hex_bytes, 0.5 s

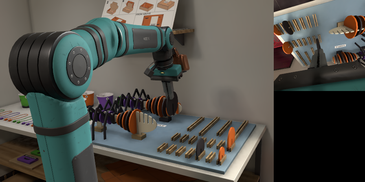R 110 269 1069, 15 96 22, -84 1 54, 4. Camera 475, -1 22 97, 100 6 0

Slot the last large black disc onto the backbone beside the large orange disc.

8ABCD26F77FD80A7F3FFD
